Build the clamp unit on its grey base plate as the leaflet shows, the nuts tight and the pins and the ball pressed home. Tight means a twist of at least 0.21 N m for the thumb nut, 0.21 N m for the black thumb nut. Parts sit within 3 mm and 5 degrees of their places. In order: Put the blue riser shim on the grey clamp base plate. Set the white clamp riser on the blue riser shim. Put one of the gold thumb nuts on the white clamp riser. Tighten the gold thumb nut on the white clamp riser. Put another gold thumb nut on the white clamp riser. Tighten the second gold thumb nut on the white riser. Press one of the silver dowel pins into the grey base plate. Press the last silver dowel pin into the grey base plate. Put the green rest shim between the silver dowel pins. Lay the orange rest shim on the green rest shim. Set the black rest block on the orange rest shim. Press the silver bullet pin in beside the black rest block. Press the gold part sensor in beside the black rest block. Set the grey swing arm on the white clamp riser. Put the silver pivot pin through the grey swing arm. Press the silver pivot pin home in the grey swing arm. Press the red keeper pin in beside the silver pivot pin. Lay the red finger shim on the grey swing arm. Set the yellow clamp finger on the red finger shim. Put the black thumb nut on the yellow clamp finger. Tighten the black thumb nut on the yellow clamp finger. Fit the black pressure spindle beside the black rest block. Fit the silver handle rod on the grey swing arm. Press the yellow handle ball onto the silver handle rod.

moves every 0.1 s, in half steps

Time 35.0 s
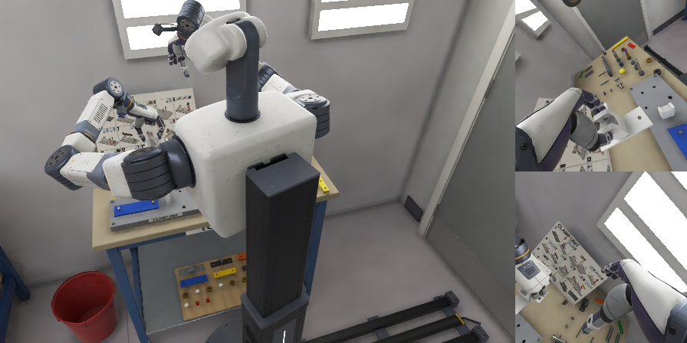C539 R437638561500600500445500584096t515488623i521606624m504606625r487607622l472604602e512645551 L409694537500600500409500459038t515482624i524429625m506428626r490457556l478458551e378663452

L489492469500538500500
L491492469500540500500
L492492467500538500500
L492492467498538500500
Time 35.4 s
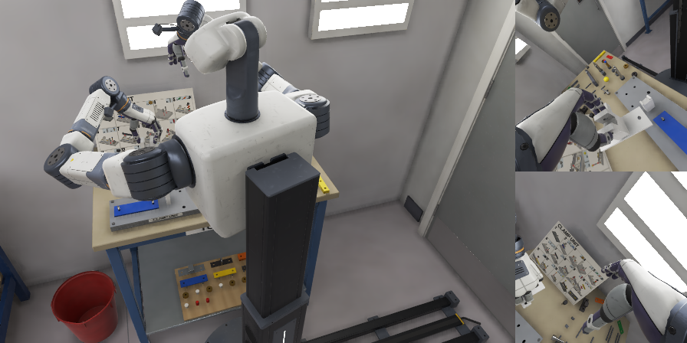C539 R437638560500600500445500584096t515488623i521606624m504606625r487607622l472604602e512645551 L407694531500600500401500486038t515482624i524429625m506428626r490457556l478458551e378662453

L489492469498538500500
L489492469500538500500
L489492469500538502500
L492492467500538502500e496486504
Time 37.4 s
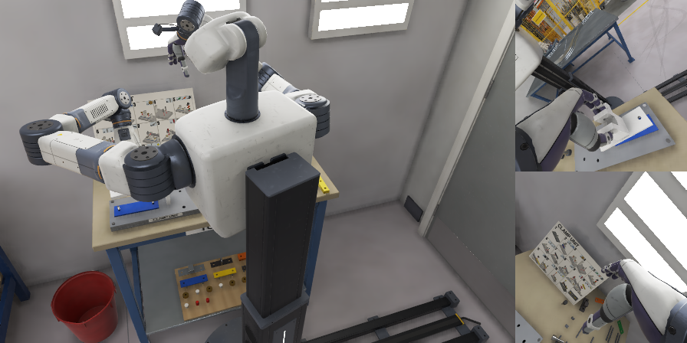C539 R437638560500600500445500584096t515488623i521606624m504606625r487607622l472604602e512645551 L397703500499600500463500593038t515482624i524429625m506428626r490457556l478458551e370640449

L495560487500516500500t503475494e503488508
L499552492500508500500e505500511
L500534496
L500520498
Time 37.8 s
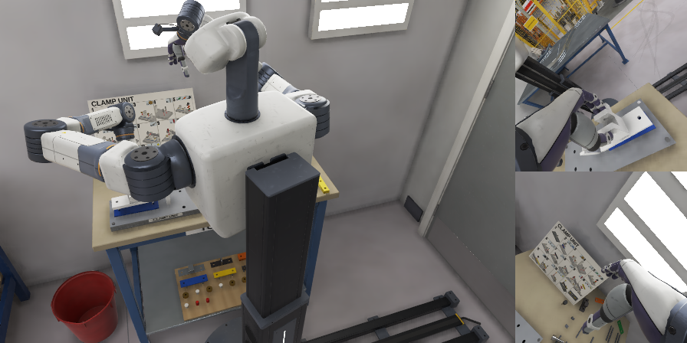C539 R437638561500600500445500584096t515488623i521606624m504606625r487607622l472604602e512645551 L396713498499600500468500595039t515482624i524429625m506429626r490457556l478458551e371640451

L500506500500500500500
hold
hold
hold
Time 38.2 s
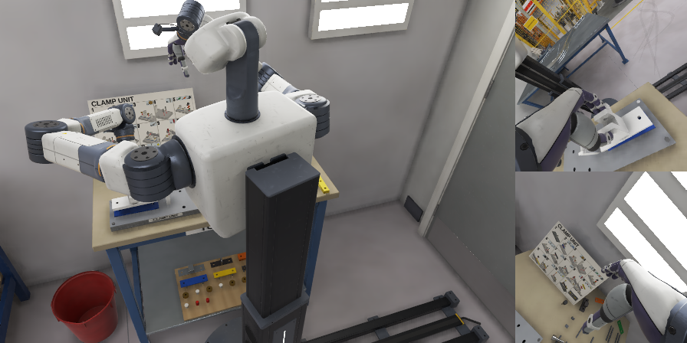C539 R437638560500600500445500584096t515488623i521606624m504606625r487607622l472604602e512645551 L396714498499600500468500595039t515482624i524429625m506429626r490457556l478458551e371640451

hold
L500498500500502500500
L500500500
L502500500500502498500
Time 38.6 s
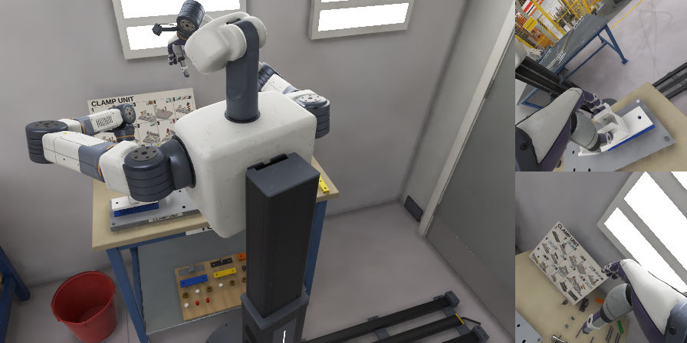C539 R437638560500600500445500584096t515488623i521606624m504606625r487607622l472604602e512645551 L396714499500600500469500595039t515482624i524429625m506429626r490457556l478458551e372641451

L502498502500502498500
hold
L500496500
hold
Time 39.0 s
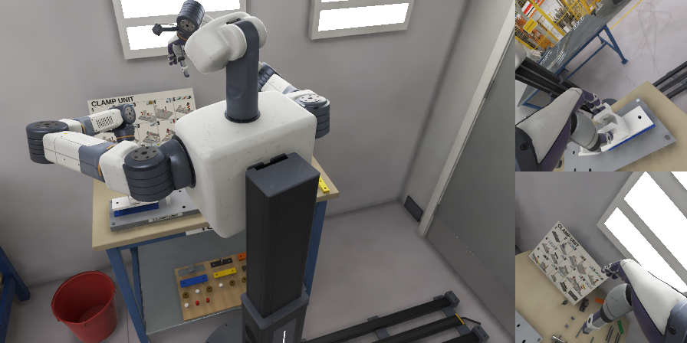C539 R437638560500600500445500584096t515488623i521606624m504606625r487607622l472604602e512645551 L396714499500600500470500595039t515482624i524429625m506429626r490457556l478458551e372641451

hold
hold
hold
L500496500498500502500
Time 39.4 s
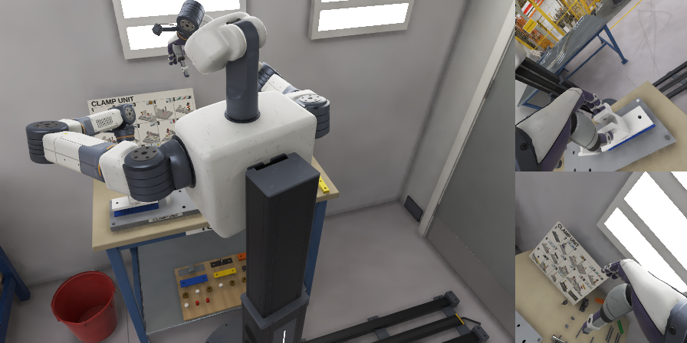C539 R437638560500600500445500584096t515488623i521606624m504606625r487607622l472604602e512645551 L396714499500600500470500595039t515482624i524429625m506429626r490457556l478458551e372641451

hold
hold
hold
hold
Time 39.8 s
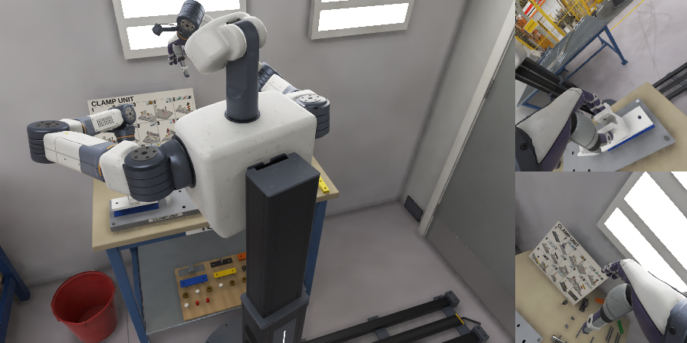C539 R437638560500600500445500584096t515488623i521606624m504606625r487607622l472604602e512645551 L396714499500600499470501595039t515482624i524429625m506429626r490457556l478458551e372641452

hold
L502498500
L502502500
L502508500502500498500
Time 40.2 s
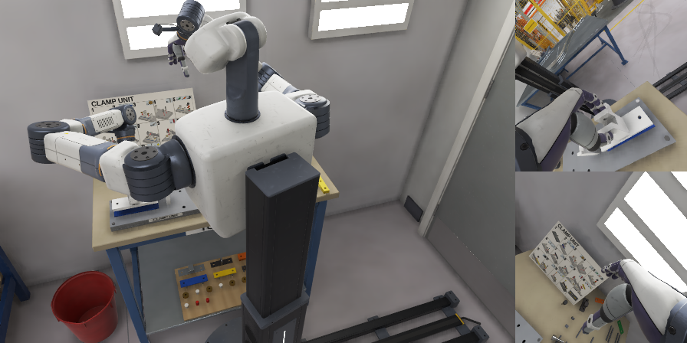C539 R437638560500600500445500584096t515488623i521606624m504606625r487607622l472604602e512645551 L396715499500600499470501595039t515482624i524429625m506429626r490457556l478458551e372641452

L502508500
L500508498
L500508498
L502508498
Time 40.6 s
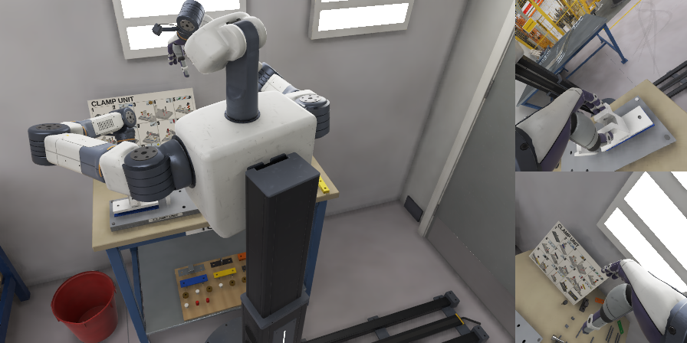C539 R437638560500600500445500584096t515488623i521606624m504606625r487607622l472604602e512645551 L396718499501600500470500595039t515482624i524429625m506429626r490457556l478458551e372643452

L502508500
L500508500
L500508500
L500506500
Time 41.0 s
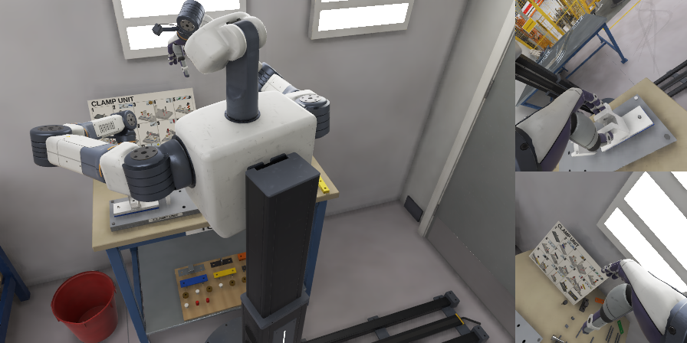C539 R437638560500600500445500584096t515488623i521606624m504606625r487607622l472604602e512645551 L396720499501600500470501595039t515482624i524429625m506429626r490457556l478458551e373644452

L502504500
hold
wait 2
L500502498t500482496i499509498m499509497
L500498498t500495499i500502499m500503499
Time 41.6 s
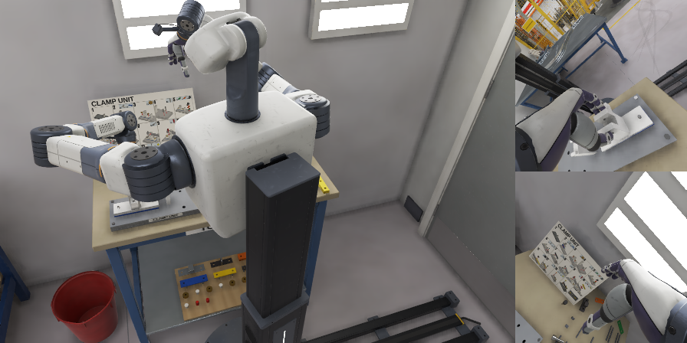C539 R437638560500600500445500584096t515488623i521606624m504606625r487607622l472604602e512645551 L396721499500600500470500595039t515483624i524429625m506429626r490457556l478458551e373645452

Lt500501500i500499500m500499500
L500496500t500503500i500496500m500496500
L500486500t500504500i500494500m500493500
L500474500t500507500i500491500m500490500r500500503l500501501
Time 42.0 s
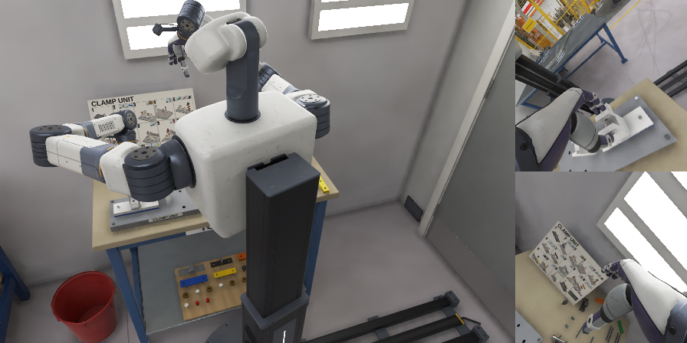C539 R437638560500600500445500584096t515488623i521606624m504606625r487607622l472604602e512645551 L396719499501600500470500595049t515487624i524423625m506423626r490457556l478458551e373644452

L500462500t500504500m500493500r500502506l501502505e494476495
L500456500t500501500i500497500r500504505l500501504e494474495
L500464500t500498500r500502505l500501503e495478493
L498478500r500501505l501502503
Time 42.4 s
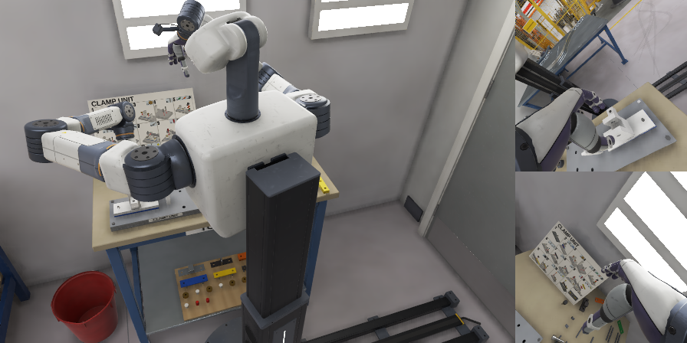C539 R437638560500600500445500584096t515488623i521606624m504606625r487607622l472604602e512645551 L396711499500600500470500595056t515489624i524419625m506418626r490460563l478460556e371640451

Lm500501500r500499503l501501503
L500496500r500500502
Ll500500501
Ll500500501
Ll500500501
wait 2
L500502502
